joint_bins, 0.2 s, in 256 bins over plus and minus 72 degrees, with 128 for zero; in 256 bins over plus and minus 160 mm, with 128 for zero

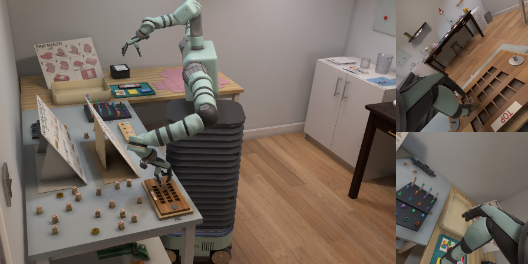R joints 77 120 -67 129 -106 59 -160, 403 -396 303, 0 0 -100, 100 0 0, 81, tips 13 -10 103, 18 89 104, 3 90 105. L joints -22 79 7 92 140 -137 -116, 172 579 59, -2 1 -100, 94 33 -1, 11, tips 13 -23 104, 13 -56 105, 5 -37 59. Torso joints 251. Base. Camera 129 1964 970, -6 -90 -44, -100 4 5

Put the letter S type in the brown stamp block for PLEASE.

128 128 128 128 128 128 128 255 128 128 128 128 128 128 128 128 128 129 133 127 134 138 134 143 35 128 128 128 128 128 128 128 128 129 128 128 128 128
